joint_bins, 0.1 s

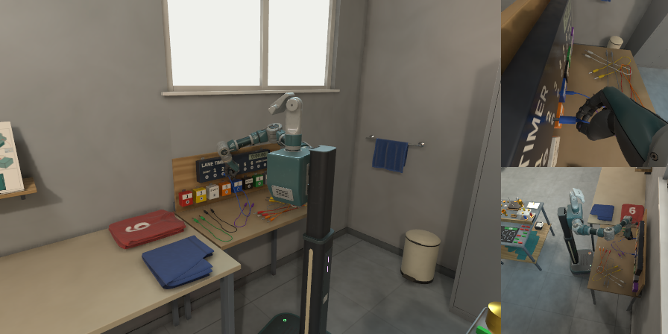R joints 107 30 -117 86 -96 96 5, 617 -195 1008, 47 -2 -88, -52 -82 -25, 2, tips 14 35 125, 24 52 126, 6 53 126, -10 40 66, -21 40 59. Torso joints 706. Base. Camera -601 1145 1556, 59 -76 -26, -79 -61 0

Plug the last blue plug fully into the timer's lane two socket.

128 127 128 126 128 128 126 0 128 128 128 127 131 129 128 131 128 128 128 128 128 128 128 128 128 128 128
